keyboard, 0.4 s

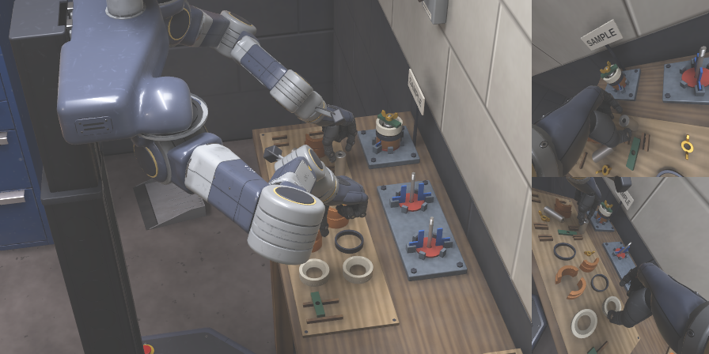R 86 1176 1255, -1 100 1, 74 0 68, 36, tips 15 12 124, 14 82 126, 7 44 74, -10 40 66, -21 39 59. L 110 1234 1543, 6 100 -6, -72 0 -69, 22, tips 15 -21 124, 15 -73 125, 6 -44 74, -10 -40 66, -21 -39 59. Base. Camera 1299, -3 64 76, 100 5 0

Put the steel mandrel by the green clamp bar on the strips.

L> a1 f8 s2 q3 x1
